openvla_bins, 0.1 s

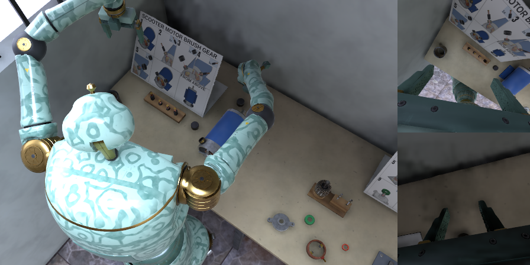R 238 -183 1566, 21 24 95, 79 52 -31, 56. L -257 -335 1253, 5 45 89, 97 19 -16, 110. Base. Camera 2143, -6 -44 -89

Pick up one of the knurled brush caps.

120 132 120 122 124 130 130 128 128 128 128 128 128 255 128 128 128
